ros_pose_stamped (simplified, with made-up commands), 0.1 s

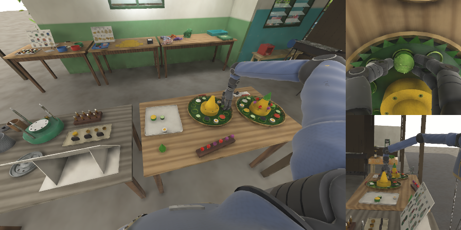R 818 -668 817, -1 0 -100, -97 26 1, 43, tips 0 -34 176, 15 32 178, -15 31 178. Base. Camera 132 -23 1546, 68 -16 -72, -23 -97 0
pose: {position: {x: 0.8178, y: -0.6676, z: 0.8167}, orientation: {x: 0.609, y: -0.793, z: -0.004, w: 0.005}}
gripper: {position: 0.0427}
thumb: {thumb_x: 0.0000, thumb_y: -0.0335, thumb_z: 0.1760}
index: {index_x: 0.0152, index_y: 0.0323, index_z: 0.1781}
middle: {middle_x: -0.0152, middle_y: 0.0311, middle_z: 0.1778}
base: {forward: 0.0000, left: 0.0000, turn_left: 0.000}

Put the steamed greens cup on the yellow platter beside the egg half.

pose: {position: {x: 0.8179, y: -0.6672, z: 0.8153}, orientation: {x: 0.609, y: -0.793, z: -0.003, w: 0.004}}
gripper: {position: 0.0454}
thumb: {thumb_x: 0.0000, thumb_y: -0.0355, thumb_z: 0.1760}
index: {index_x: 0.0152, index_y: 0.0343, index_z: 0.1781}
middle: {middle_x: -0.0152, middle_y: 0.0331, middle_z: 0.1778}
